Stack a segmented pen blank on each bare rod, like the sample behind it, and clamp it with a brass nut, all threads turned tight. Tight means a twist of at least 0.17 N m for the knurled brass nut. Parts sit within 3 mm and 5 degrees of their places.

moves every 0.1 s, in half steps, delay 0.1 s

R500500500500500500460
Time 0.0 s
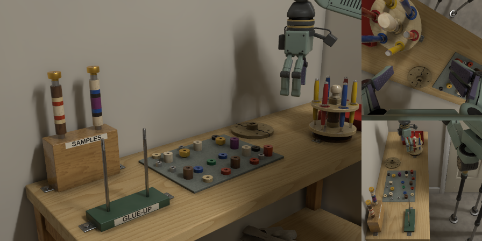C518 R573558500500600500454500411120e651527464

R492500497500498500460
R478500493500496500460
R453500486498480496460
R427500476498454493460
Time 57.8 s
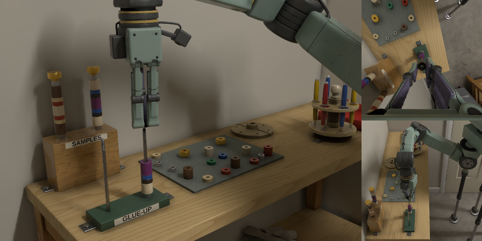C518 R485547417500600500531500405018e559510464

hold
R500506500
R500514500
R500524500
R500534500
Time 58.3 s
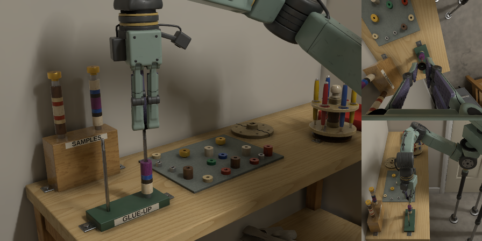C518 R485549418500600500531500405018e559510465

R500552500e503516510
R500564500
R500554500
R500536500
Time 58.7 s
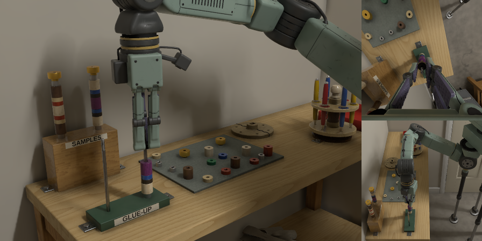C518 R485559418500600500531500405018e559514467

R500516500
hold
hold
R500500500500500500510
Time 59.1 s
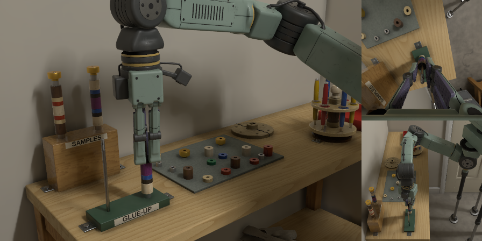C518 R485564418500600500531500405018e559517468

R500500500500500500507
hold
hold
hold
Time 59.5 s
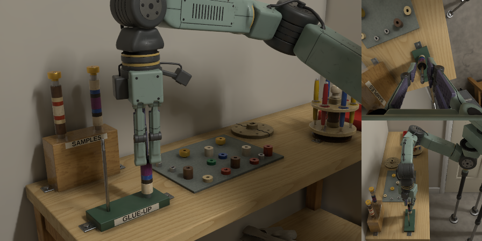C518 R485564418500600500531500405025e559517468

hold
R500486500
R500468500
R500440500e501470486
R502420501e502460481
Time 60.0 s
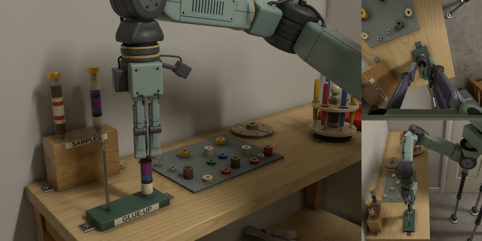C518 R485557418500600500531500405025e559514467

R508420509e508464486
R518436522e518476496
R537470544e542492518
R551506561e561510536
